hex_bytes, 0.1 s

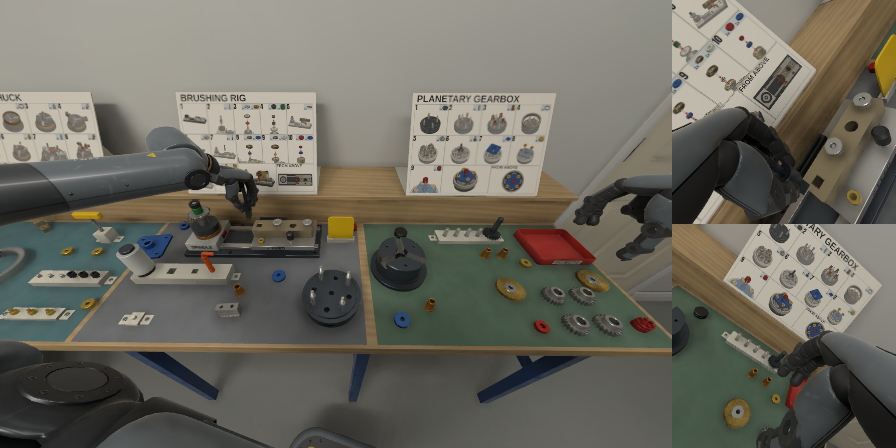R 445 258 263, 0 100 0, 9 0 100, 62, tips 17 7 124, 27 86 125, 6 86 125, -13 40 67. L -251 377 499, -1 100 0, -43 0 -90, 13, tips 16 -33 123, 25 -63 124, 6 -61 123, -14 -43 56. Base. Head 15 42. Camera 1401, 0 67 74, 100 0 0

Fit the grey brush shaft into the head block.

80080080080080080059480080080080080080080080080080080080080E7DB870800800800FFF800800800800800800800800800800800800800800800800800
